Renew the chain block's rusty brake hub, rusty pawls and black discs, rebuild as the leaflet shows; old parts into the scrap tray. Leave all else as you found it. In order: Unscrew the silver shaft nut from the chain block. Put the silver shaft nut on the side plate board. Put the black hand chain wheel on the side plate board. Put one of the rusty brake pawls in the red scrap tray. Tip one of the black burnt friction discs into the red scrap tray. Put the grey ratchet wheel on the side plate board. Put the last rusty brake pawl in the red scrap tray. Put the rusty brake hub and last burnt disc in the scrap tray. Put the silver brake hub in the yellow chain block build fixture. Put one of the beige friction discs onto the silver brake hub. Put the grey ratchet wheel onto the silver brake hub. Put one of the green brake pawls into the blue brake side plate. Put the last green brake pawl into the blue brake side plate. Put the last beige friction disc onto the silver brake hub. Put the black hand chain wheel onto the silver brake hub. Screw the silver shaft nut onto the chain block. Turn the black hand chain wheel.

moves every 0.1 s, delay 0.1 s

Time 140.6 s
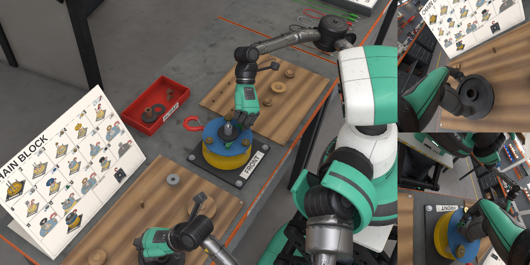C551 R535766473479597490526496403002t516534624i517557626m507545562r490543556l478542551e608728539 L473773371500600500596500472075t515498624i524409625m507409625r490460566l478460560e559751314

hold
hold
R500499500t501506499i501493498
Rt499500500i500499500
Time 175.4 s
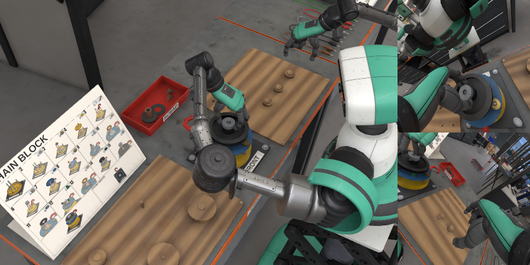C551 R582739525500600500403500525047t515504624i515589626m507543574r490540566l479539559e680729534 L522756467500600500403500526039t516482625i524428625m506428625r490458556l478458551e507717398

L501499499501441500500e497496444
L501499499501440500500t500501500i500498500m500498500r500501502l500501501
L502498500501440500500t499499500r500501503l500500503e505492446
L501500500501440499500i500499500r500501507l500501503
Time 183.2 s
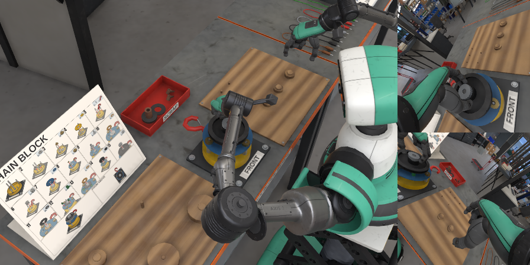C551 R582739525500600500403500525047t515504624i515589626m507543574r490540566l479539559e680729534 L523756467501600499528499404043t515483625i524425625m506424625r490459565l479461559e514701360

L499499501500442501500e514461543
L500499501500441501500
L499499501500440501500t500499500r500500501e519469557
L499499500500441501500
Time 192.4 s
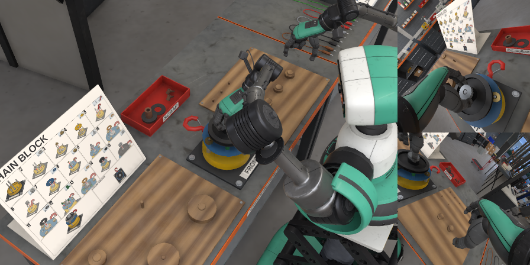C551 R582739525500600500403500525047t515504624i515589626m507543574r490540566l479539559e680729534 L522756467500600500591500541034t516479625i523430625m507430625r490460563l479460557e528680399

L502501501500555500500r500500497l500500498e484508453
L502501501500557500500t500486497i499507498m499509497l500500498
L502501501499557500500t501484496i499508498m499510497r500499497l500499498e482522446
L502501500500557500500t501483496i499509498l500499498
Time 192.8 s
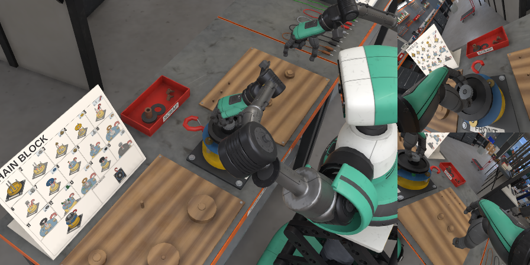C551 R582739525500600500403500525047t515504624i515589626m507543574r490540566l479539559e680729534 L522756468500600500597500475033t516478625i524430625m506430626r490460559l479460554e522682382

L502501500500557500500l500499498e485534451
L502501499500556500500m501511497r500499499
L502501499500553500500l500499499
L502501499500551499500
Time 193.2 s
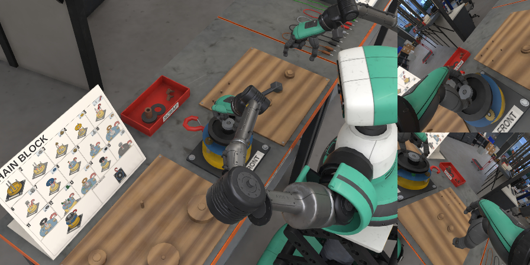C551 R582739525500600500403500525047t515504624i515589626m507543574r490540566l479539559e680730534 L523756468500600499551500414032t515478624i524431625m505430626r490459557l478459552e516695364

L502501500500550499500r499499499e485538494
L501501499499551499500e483539505
L501501498499553499500
L501501498499556499500
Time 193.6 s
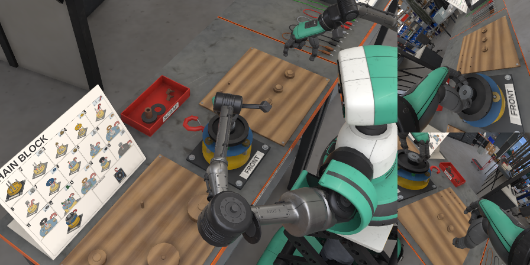C551 R582739525500600500403500525047t515504624i515589626m507543574r490540566l479539559e680729534 L523756468499600500484500401032t515478624i524432625m506430626r490458556l478458551e511709360

L501501499500557499500
L501501499500558499500e491509542
L501501499499558500500
L501501499499558500500
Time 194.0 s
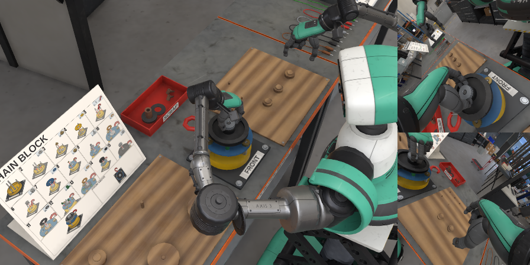C551 R582739525500600500403500525047t515504624i515589626m507543574r490540566l479539559e680729534 L523756467500600501420500440032t516479624i524432625m506431626r490458556l478458551e506717372

L500501499499557500500e501502554
L500500499499557500500e506495552
L500500500498553501500
L500500500498546501500e509497539
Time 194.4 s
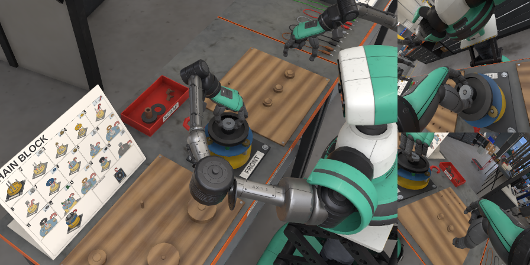C551 R582739525500600500403500525047t515504624i515589626m507543574r490540566l479539559e680729534 L522756467500600502401500514032t516479624i524432625m506431626r490458556l478458551e506717392

L500500500499530501500
L500500500499514501500t499482496i498506498m500508497r500499500
hold
hold
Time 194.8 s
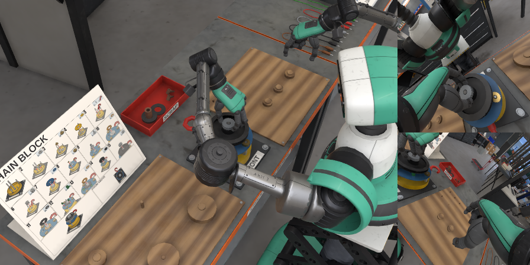C551 R582739525500600500403500525047t515504624i515589626m507543574r490540566l479539559e680730534 L522756467501600501417500556033t517479625i524432625m506431626r490458556l478458551e508717402

hold
L501500500500498500500t499488497i499504499m500505498
L501500500500495500500t500497500i500501500m500501500
L501500500500486500500t500501500i500499500m500499500
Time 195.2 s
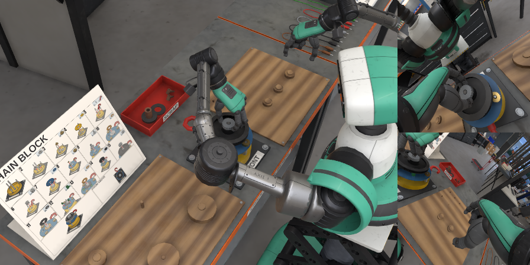C551 R582739525500600500403500525047t515504624i515589626m507543574r490540566l479539559e680730534 L522756467500600500416500555033t517479624i524431625m506431625r490457556l478458551e508717403

L501500500500475500500t500501500i500498500m500499500e496498481
Re500499501 L500500499500460500500t501501500i500498500m500498500
L500499499500448500500t501502500i500497500m500497500
L501501499500442500500t501503500i500497500m500496500e494501448
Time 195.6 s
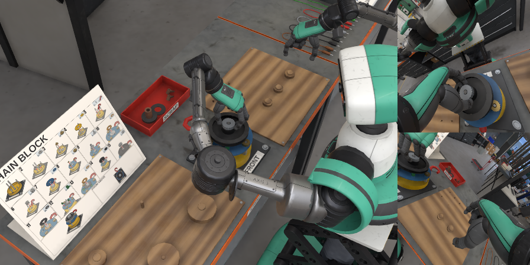C551 R582739526500600500403500525047t515504624i515589626m507543574r490540566l479539559e680729534 L523756467499600500401499517038t517482625i524429625m506429625r490457556l478458551e507716396

L501499500501441500500
L501499500501441500500t499500500i500498500m500497500r500501502l500501501e503493444
L501499500501440500500t498499500i500498500r500500504l500501503
L501499500501440500500r500501504e511487453
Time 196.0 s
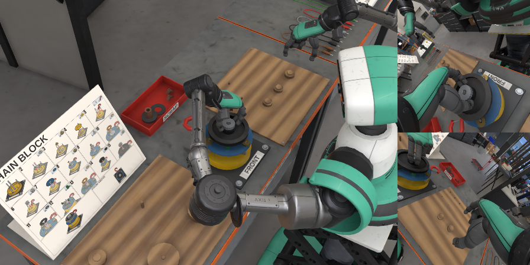C551 R582739525500600500403500525047t515504624i515589626m507543574r490540566l479539559e680730534 L523757467499600499420499440044t517484625i524426625m506425625r490458557l478459552e506716376

L501499500502441500500t499499500r500502506l501502506
L500499501502445500500t499499500r500502505l501501504e515476473
L500499501502448500500r500501504l500500503
L500499501501450501500r500500502l500500502e514469495
